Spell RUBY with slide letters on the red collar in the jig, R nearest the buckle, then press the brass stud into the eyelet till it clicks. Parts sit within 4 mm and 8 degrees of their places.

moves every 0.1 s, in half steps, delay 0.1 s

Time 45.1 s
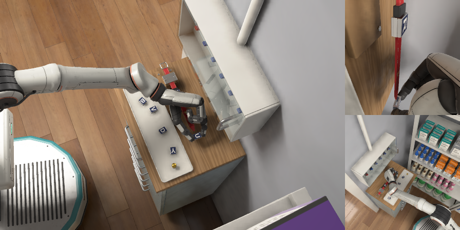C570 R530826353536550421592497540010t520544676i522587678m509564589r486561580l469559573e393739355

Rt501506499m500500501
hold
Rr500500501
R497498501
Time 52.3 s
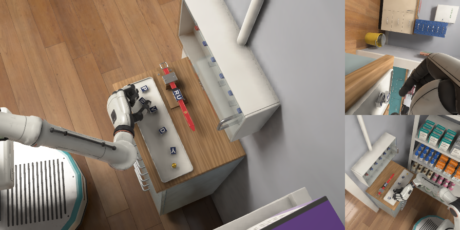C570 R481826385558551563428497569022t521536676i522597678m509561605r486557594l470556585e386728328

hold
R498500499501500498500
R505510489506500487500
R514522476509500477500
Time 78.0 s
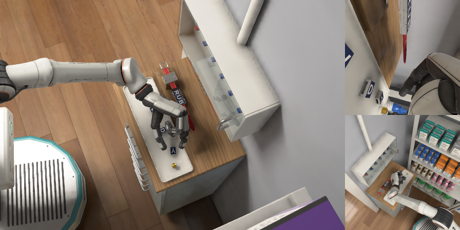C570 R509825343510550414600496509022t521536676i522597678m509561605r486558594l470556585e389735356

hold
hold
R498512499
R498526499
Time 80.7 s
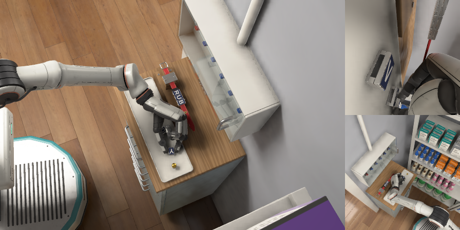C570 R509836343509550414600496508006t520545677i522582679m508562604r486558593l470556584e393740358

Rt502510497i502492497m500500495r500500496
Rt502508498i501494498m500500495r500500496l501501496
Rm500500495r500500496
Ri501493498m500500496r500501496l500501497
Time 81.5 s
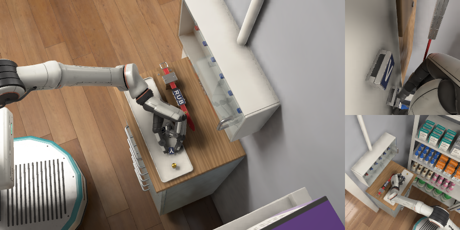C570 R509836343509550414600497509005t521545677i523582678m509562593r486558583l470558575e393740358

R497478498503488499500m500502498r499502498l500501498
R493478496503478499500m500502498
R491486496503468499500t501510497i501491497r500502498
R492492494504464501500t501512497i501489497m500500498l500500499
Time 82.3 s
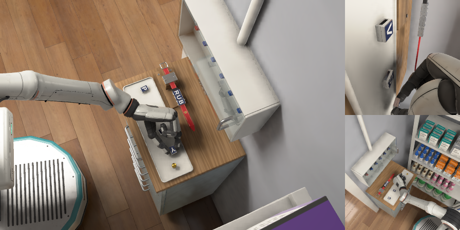C570 R509832343543554428587497549006t521546677i523582678m509564589r486561580l468559573e380726346

R492498487504466501500
R488498485503470502500
R485498483503472502500
R481498482502474501500
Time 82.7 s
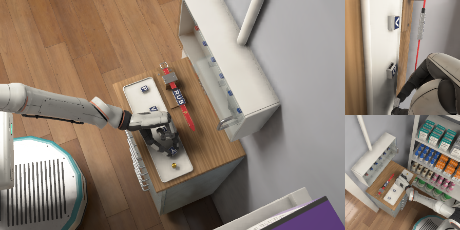C570 R508832341558556440573497568005t521546677i523582678m509564589r486561580l468559573e375722340

R480500484502474501500
R483498486501474498500
R485498487501474498500
R487498491501472498500
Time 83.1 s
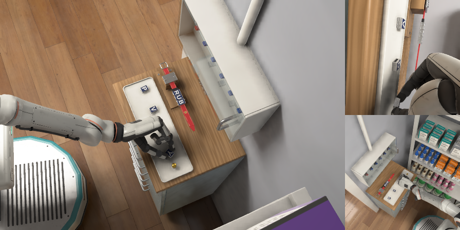C570 R505832339569555452559497581005t521546677i523582678m509564589r486561580l468559573e371720335

R487498494501470498500
R489500495499466497500
R492500494499464497500
R495500494499464497500
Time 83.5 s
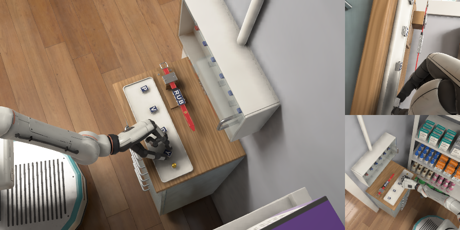C570 R503832338579553470537497593005t521546677i523582678m509564589r486561580l468559573e371720329

R496500492499464497500
R496506492501464498500
R498510492501464498500
R500514493501472498500
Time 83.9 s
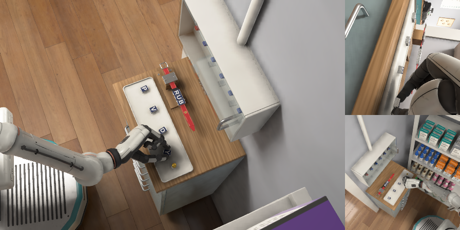C570 R502833338585551492511497599005t521546677i523582678m509564589r486561580l468559573e376722323

R501514496501482498500
R498510499501490498500t502513497i502487496r500501499
R497506501t502512497i502489496
Rt501507498i501493498m500500499
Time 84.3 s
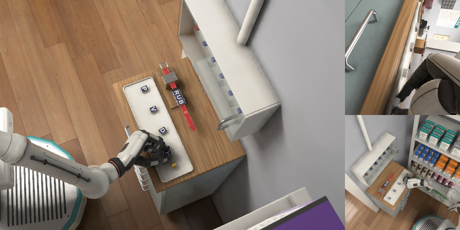C570 R503836338586551499503497600006t520546677i523582678m509564589r486561579l468559572e380725321

Rm500501500
Rt502507498m500500501
Rr500500501
Rt502506499i501494498
Rt500502499i500498499m500500499r499500500
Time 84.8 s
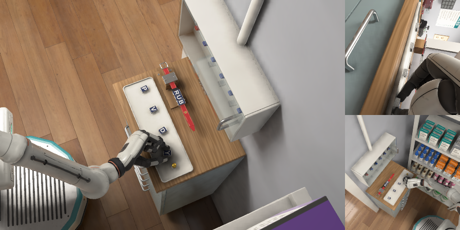C570 R503836338586551499503496600006t520546676i522582678m509564590r486561580l468559572e380725321

R498498499t500499500i500501500r500500499
Rt500499500i500501500
Rt500498500i500502500
R500492500500502500500t500498500i499503500
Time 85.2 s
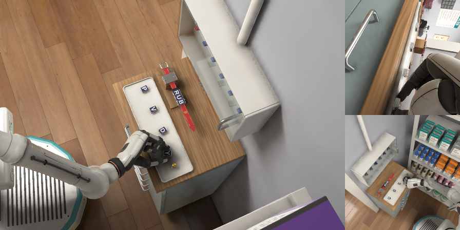C570 R503836338586551499503496600009t520544677i522584678m509564589r486561579l468559572e380725321

R499486502500504500500t500495500i499507500m500500502r500500501l500499501
R498476503500514500500t501490500i499512500m500499507r500499502l501498505
R499468504500524500500t501492500i499511500m500499506r500497509l501498504
R498464506500532500500t501497500m499498509r500498506l501498508
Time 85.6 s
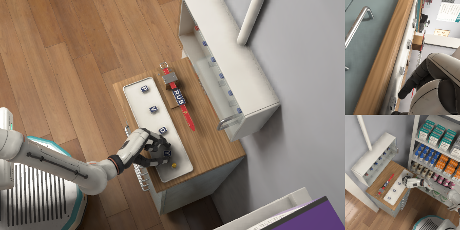C570 R503831338586551491513496599022t520535677i521595678m509563595r486560583l469557576e375722324

R500466507498534499500m499501506r500496506
R499472509498536499500m499502505r500498505l500500504
R497480508500538500500m500500503l501500502
R497488505500536500500m500500503r500500503l501500502
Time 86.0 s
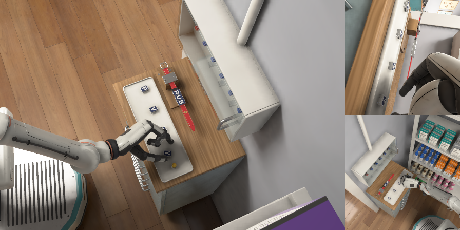C570 R503826338580551468539496592024t521536677i521598679m509563601r486556591l469556582e367718330

R497494505498532499500r500500502l501500502
R498498506498530499500m500500503r500501502l500500502
R500500507498528499500
R501500506498526499500
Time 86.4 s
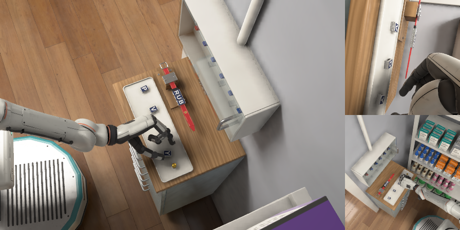C570 R503825339571551451559496581023t521536677i521598679m509562604r486557593l469556584e366717335

R504498505498526499500m500500502
R505498506498528499500
R509498508500528500500m500500501
R510498507499530502500
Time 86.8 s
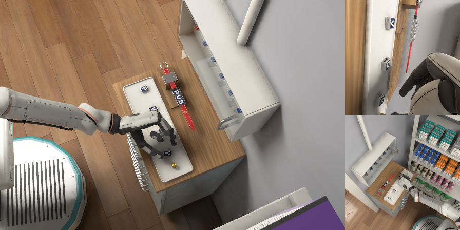C570 R504826340559552439574496568023t521536677i521598679m509562605r486557593l469556584e369719339

R511496505497532501500
R510498507498534499500
R507500504498536499500
R503498502497536501500
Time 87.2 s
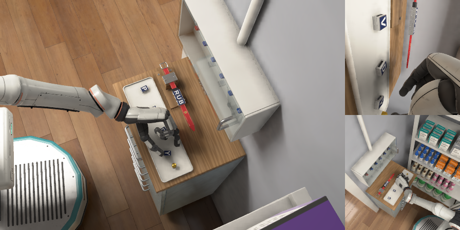C570 R505826341542552426588496547023t521536677i521598679m509562605r486557593l469556584e375723345

R502498501496536499500
R503498499497538498500
R503498499498538499500
R503496499497538501500
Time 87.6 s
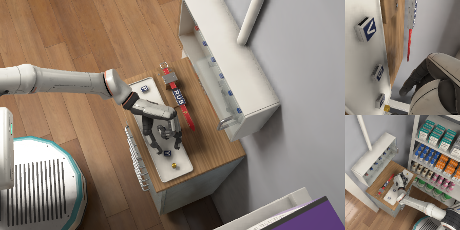C570 R505826341520552417598496521023t521536677i521598679m509562605r486557593l469556584e383729352

R506498499497536501500
R506498499498530499500
R503498499498522499500
R499498497497512501500
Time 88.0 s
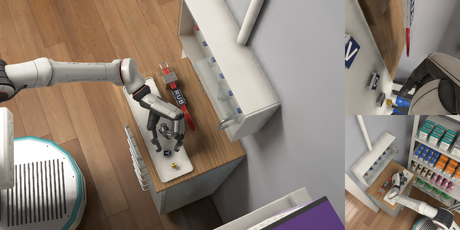C570 R505826341501551414600496499023t521536677i521598679m509562605r486557593l469556584e390736357

hold
hold
hold
R499510497500498500500
R498524496501494498500
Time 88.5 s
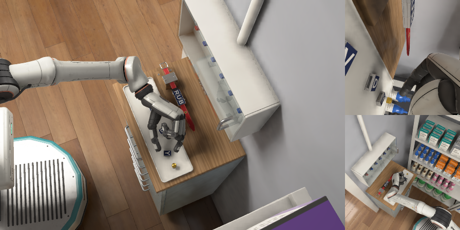C570 R505826341500551414600497498023t521536677i521598679m509562605r486557593l469556584e391737357

R498532496
R498530496500496500500
R498528499
R497520498
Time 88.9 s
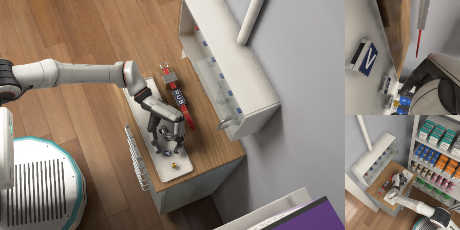C570 R505833341503551414600497501023t521536677i521598679m509562605r486557593l469556584e392739358

R497512498
R499506497
R499502497
hold
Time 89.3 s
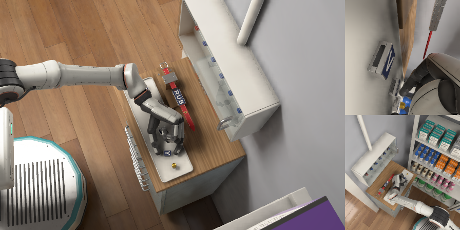C570 R505836340503551414600497501023t521536677i521598679m509562605r486557593l469556584e393740358

Rt501500500
hold
Rt501503500i500495499
Rt501505500i500493499
R498500499i500494500
Rt500504500i500496500
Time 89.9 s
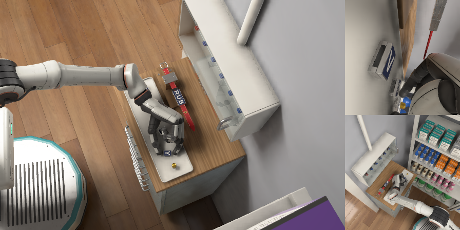C570 R505836340503551414600497501017t521540677i521593678m509562605r486557593l469556584e393740358

Rt500504500i500496500
Rt501504500i500495500
Rt501505500i500495500
Rt501505500i500495500
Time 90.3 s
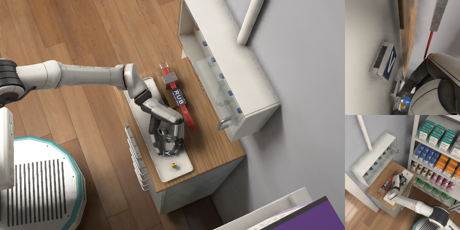C570 R505836341503551414600497501011t520543677i522589678m509562605r486557593l469556584e393740358

Rt502504499i501496499
Rt502509497i502491497m500500496r499501497l501500497
Rt502508497i501492497m500499495r500500496l501501496
Rt501507498i500494498m500500495r500500496
Rm500500495r500500496l501501496
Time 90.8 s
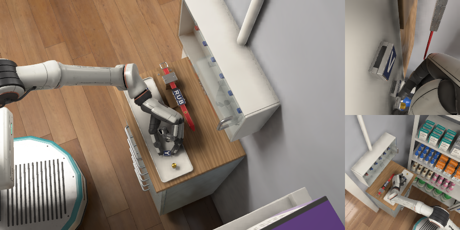C570 R505836341503551414600497501010t520544676i522587678m509562601r486557590l470557581e393740358

Ri501495499m500500496r500500496
Rm500500496r500501496l500501497
Rt502506499m500500496r500501496l500501497
R501490498
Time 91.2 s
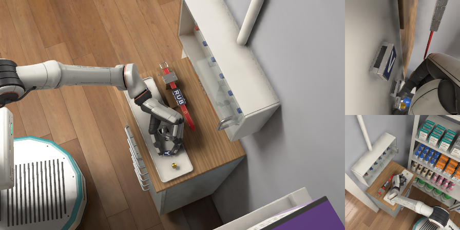C570 R505836341503551414600497501010t520544676i522588678m509562596r486558585l470558577e393740358

R506480502503500499500m500500496r499501496l500501497
R520466509506498499500
R535456516506494499500m500501497r499502498
R548452525504486501500t500507498i501493498m500501497r500502499l500500499
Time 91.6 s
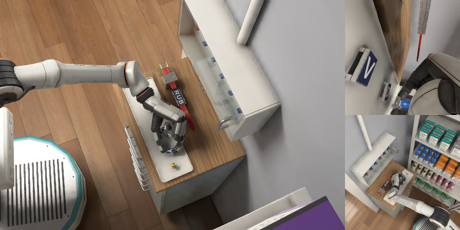C570 R510830343505553415600496503010t521544676i522588678m509563592r486559581l469559574e393739358

R557456529504476501500t500508498i501492498r500502498l500500499
R562470526501468498500t500510498i501490497
R563484521498464499500t500511497i501489496
R549502517497466498500t501513497i502487496m500501499l501500499
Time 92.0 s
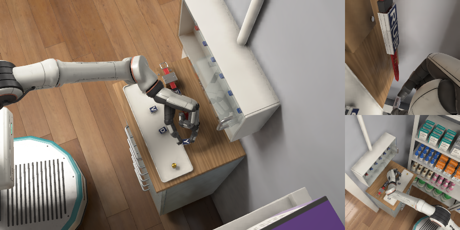C570 R524823349521553418597498524010t521544676i522587678m510563590r486561580l469559573e393739356

R536508515498468496500t501514496i502487496
R516510516498476496500t502514496
R502506516
R495504514499494497500t501511497i501489497
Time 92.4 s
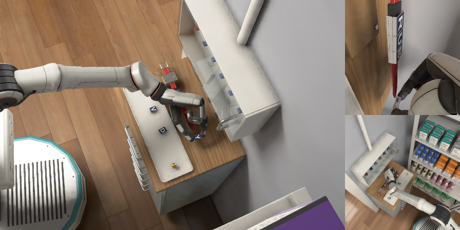C570 R530825353535551421592497539010t521545676i522587678m510564589r486561580l469559572e394739355

R493500510t501507498i501493498
Rt501505499i501494499
R497498501m500499501
R498498499502500501500l500500501
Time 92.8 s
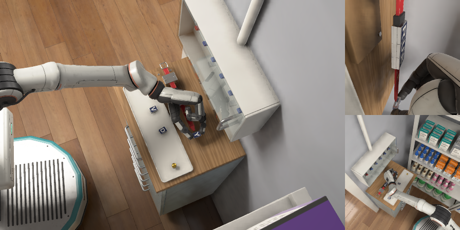C570 R529825354536550422592496540011t521544676i522588678m510564589r486561580l469559572e393738355

hold
hold
R496498502
R494498505500498500500
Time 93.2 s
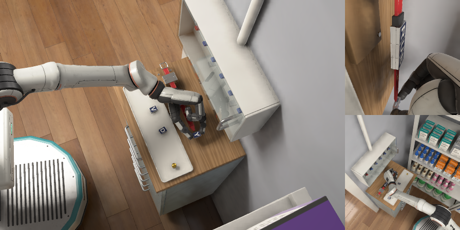C570 R529825355536551422592497540011t521544676i522588678m510563590r486561580l468559573e393738355

R492498509
R493498510
R492498516
R488498521
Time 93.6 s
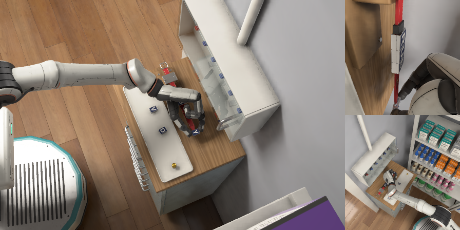C570 R528825358537551422591497541011t521544676i522588678m510563590r486561580l468559573e392738356

R484498530
R480498540
R476498549
R473498557t500507498i501494498l501500500
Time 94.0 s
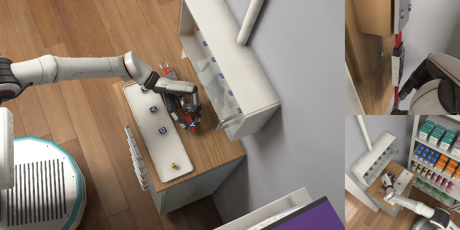C570 R524825366537551422591496541011t521543677i522587678m510563590r486561580l468559573e391738360

R471498560
R473498557t500508498i501493498
R479498541t500510498i501492498
R487498523t500511497i501490497m500501499
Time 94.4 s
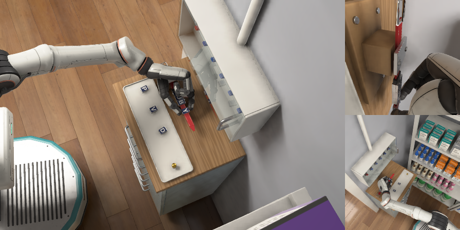C570 R519825379537551422591496541011t521544676i522587678m510563590r486561580l469559573e389739365

R493498510t501512497i502489497l500500499
R497498505t501507498i501493498
Rt501506499i501495499
Rm500500501l501500500
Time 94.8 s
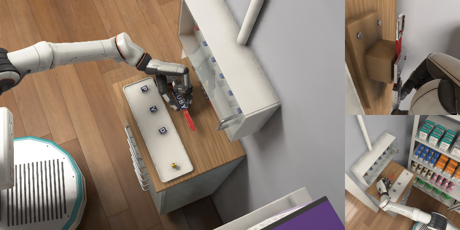C570 R518825380537551422591497541011t520543676i523587678m510564589r486561579l468559572e389739366

Rt501508498i500493498
Rt501507498i500494498
Rt500505499i500496499
R498496499t500502500i501499500
Rt500499500i501501500l499500500
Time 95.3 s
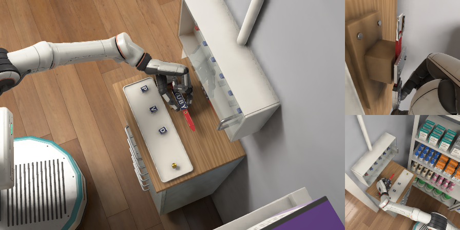C570 R518826380537551422591497541012t520543676i522587678m510564590r486561579l469559572e389739366

Rt500499500i500501500l499500500
R498496496t500498500i499502500l501500500
R498494496t500498500i499503500l501500500
R497492493t501495500i500507500m500499502r500499502l501499502
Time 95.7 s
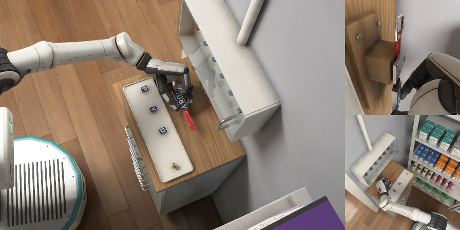C570 R518825381537551422591497541015t520541677i522589678m510564590r486561579l468559572e388739366

R497488483t501495500i500507500m500500503l501498505
R496482471m499499505r500497508l501498504
R493478454502502501500i499502500m499498511r500498506l501498507
R493478439504504501500m499498511l501499505
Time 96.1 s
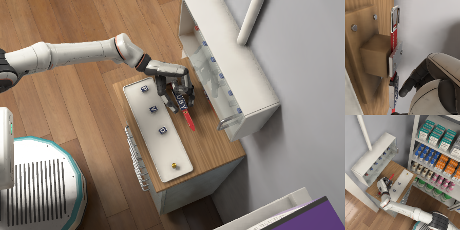C570 R518822376537551422591497541023t521536677i522597678m509563594r486558585l469557576e387736363

R488482424509506504500r500500503l500500504
R482484416514510507500r500500503l501500502
R475486405517512507500m500501502l501500502
R471492403517512504500r500500503l501500502
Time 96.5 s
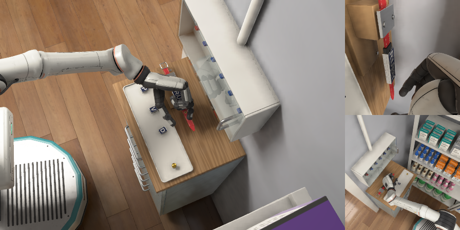C570 R515819360531558425593497535022t521536677i521597678m509561603r486558589l469556582e382728353

R479496399517514504500m500500502r500500503l500500502
R491496402515514506500r500500503
R497496411517512507500m500500501r500499502l500499501
R501494423518512505500l501499501
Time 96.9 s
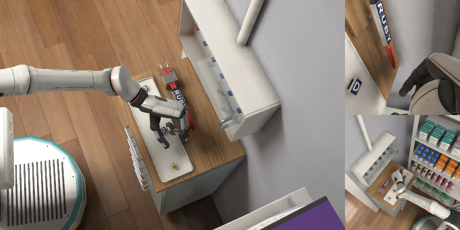C570 R511819339522568430596496526022t521536677i521597678m509561605r486558593l469556584e378724344

R501492442518512502500
R500494461518512502500
R499496477517512504500
R499496487515512503500
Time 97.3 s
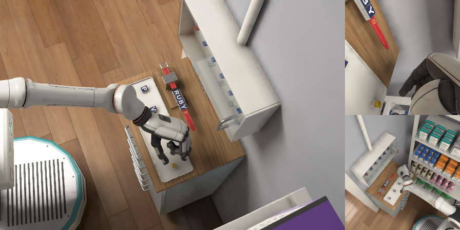C570 R511819329514578439598496517022t521536677i521597678m509561605r486557594l470555585e378723340

R499500494516512501500
R499506497516512501500
R499512497514510500500
R499514497509506501500
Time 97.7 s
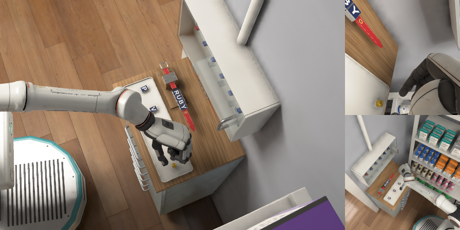C570 R511820328508585448600496508022t521536677i521597678m509561605r486557594l470555585e379724339

R497510498
R497506501
R497502501501500498500
hold
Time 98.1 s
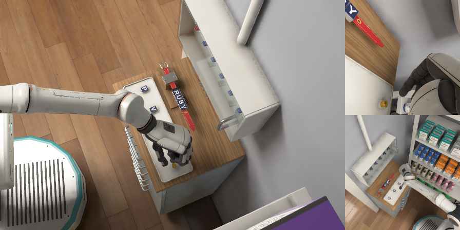C570 R511823328506586450600496506022t521536677i521597678m509562605r486557594l470555585e380725339

hold
hold
R499512497
R499524497
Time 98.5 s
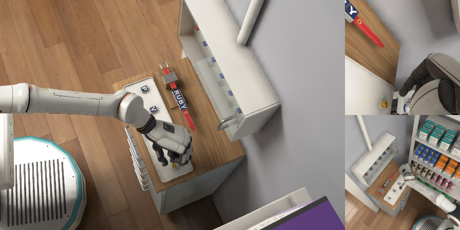C570 R511824328507587450600496506022t521536677i521597678m509562605r486557594l470555585e380725339

R498530496
R497528498
R498524499
R498520499
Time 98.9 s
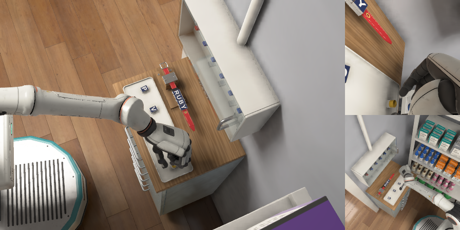C570 R511830328507587450600496506022t521536677i521597678m509562605r486557594l470555585e383726339

R498512499
R498506499
R498502499
hold
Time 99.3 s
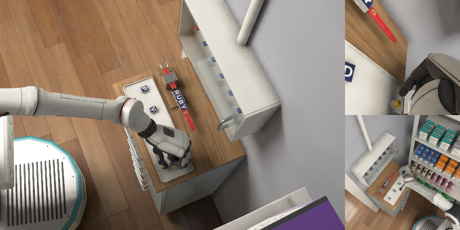C570 R511833328507587450600496506022t521536677i521597678m509562605r486557594l470555585e384727339

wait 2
Rt501506500i500495500
hold
Ri500494500
Rt500505500i500494500
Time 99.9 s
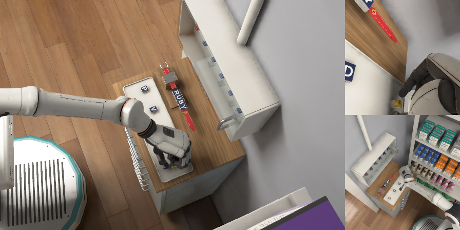C570 R511833328507587450600496506015t522541677i522593678m509562605r486557594l470555585e384727339

Ri500494500
Rt499504500i500494500
Rt500504500i501494500
Rt500505500i501494500
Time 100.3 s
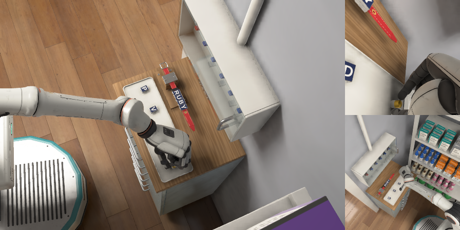C570 R511833328507587450600496506008t521545677i522587678m509562605r486557594l470555585e384727339

Rt500505500i501494500
Rt500505500i500494500
Rt501507498i501492497m500500499l500500499
Rt502521492i504478491m500500496r500501497l500501497
